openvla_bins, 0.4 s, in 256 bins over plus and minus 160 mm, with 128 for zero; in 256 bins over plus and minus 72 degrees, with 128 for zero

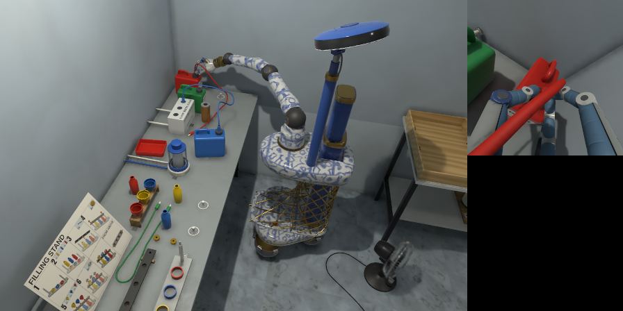R -245 -562 2405, -86 19 48, 20 -74 65, 16, tips 0 -19 146, 11 11 144, -4 12 143. Base. Camera 1415, 3 -73 -68

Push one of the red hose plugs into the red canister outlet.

128 128 128 128 128 128 69 128 124 129 141 132 131 113 130 131 128 128 128
